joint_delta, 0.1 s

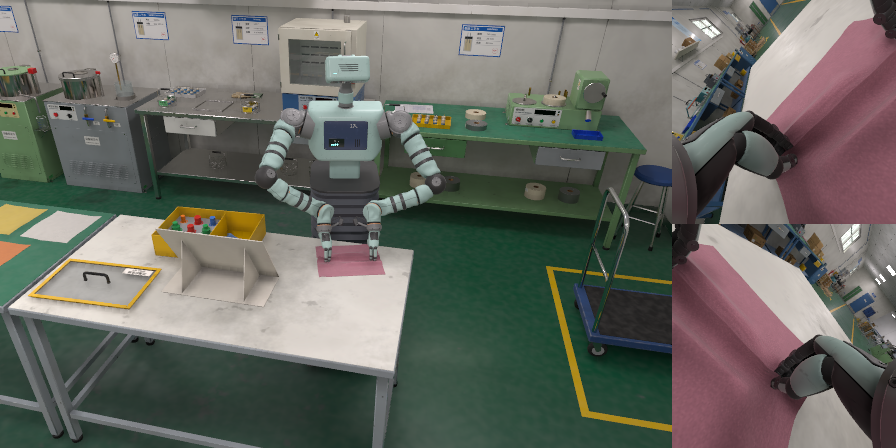R joints 61 30 -109 103 33 -82 140, 360 -76 12, 1 0 -100, 100 6 1, 0, tips 12 35 104, 17 47 105, 4 47 105. L joints 37 38 -85 107 26 -89 125, 348 113 11, 1 0 -100, -100 -7 -1, 2, tips 13 -33 102, 17 -47 104, 4 -49 104. Torso joints 371. Base. Camera 2168 -59 1232, -87 1 -50, 1 100 1

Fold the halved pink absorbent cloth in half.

R498498498494498505499500t504529483i500480489m500489494 L500498498493499505499510t499507503i500496502m499498501 B500500500
